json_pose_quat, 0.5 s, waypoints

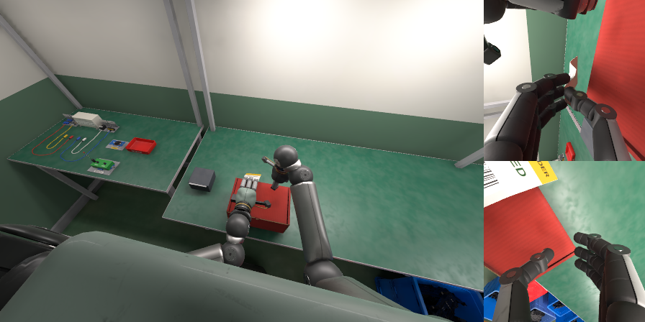R 532 -71 945, 20 -8 -98, 88 -42 22, 30, tips 0 -25 145, 23 22 146, 0 23 146, -23 23 146. L 488 55 965, 93 -2 -36, -36 0 -93, 0, tips 0 8 144, 23 -1 144, 0 -5 147, -23 -1 145. Base. Head 12 52. Camera 128 16 1581, 60 13 -79, 21 -98 0
{"right": {"position": [0.532, -0.071, 0.945], "rotation": [0.089, 0.841, 0.529, 0.064], "gripper": 0.030, "thumb": [0.000, -0.025, 0.145], "index": [0.023, 0.022, 0.146], "middle": [0.000, 0.023, 0.146], "ring": [-0.023, 0.023, 0.146]}, "left": {"position": [0.488, 0.055, 0.965], "rotation": [0.394, -0.577, 0.588, -0.407], "gripper": 0.000, "thumb": [0.000, 0.008, 0.144], "index": [0.023, -0.001, 0.144], "middle": [0.000, -0.005, 0.147], "ring": [-0.023, -0.001, 0.145]}, "base": [0.000, 0.000, 0.000], "head": [0.214, 0.908]}

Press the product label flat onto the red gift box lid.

{"right": {"index": [0.023, 0.023, 0.147], "middle": [0.000, 0.023, 0.147], "ring": [-0.023, 0.023, 0.147]}, "left": {"position": [0.421, -0.006, 0.958], "rotation": [0.400, -0.585, 0.581, -0.401], "thumb": [0.000, 0.001, 0.140], "index": [0.023, -0.002, 0.144], "middle": [0.000, 0.003, 0.143], "ring": [-0.023, 0.001, 0.144]}}
